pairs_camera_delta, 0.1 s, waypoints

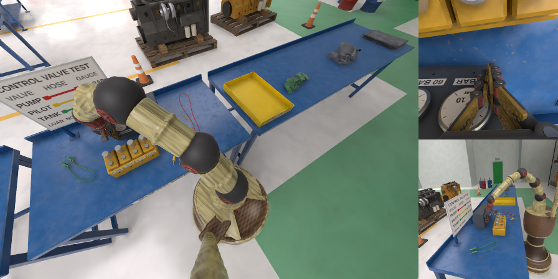R -560 -23 856, -11 31 95, -89 40 -23, 0. Base. Camera 821, 0 -50 -86

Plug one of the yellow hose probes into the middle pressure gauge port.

position x=-12 y=-17 z=+7 rotation rx=+1.3 ry=+0.4 rz=+2.4 grip=+5 | base forward=+0 left=-1 turn_left=+0.0
